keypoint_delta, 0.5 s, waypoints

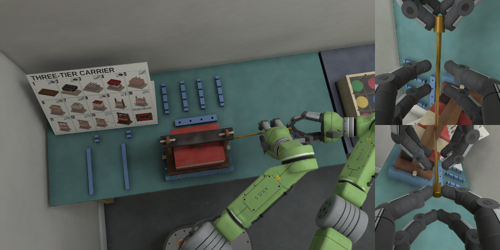R 327 1038 278, -90 43 12, -12 -50 86, 6, tips 18 -11 146, 18 11 146, -18 4 146, -18 -5 145. L 244 1022 255, -7 87 50, 14 50 -85, 16, tips 19 16 147, 18 -16 146, -18 -16 147, -18 16 147. Base. Camera 1235, -1 96 26, 100 1 0

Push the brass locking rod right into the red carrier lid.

R501500501499497505501503494t500521489i500470482m500469479r500530480 L501488493502506488498493510t500507500i500493500m500493500r500507500 B500500500
